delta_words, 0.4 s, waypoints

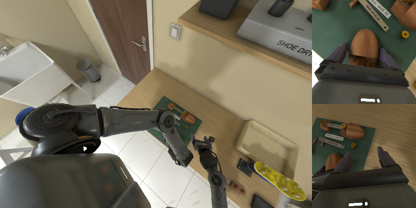R 301 764 90, 15 73 66, 98 0 -22, 78. L 127 874 120, 4 78 62, 100 0 -8, 94. Base. Camera 904, 0 91 41, 100 0 0

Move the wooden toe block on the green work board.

R right 0 L right 0 cw 1 close 40 B500500500
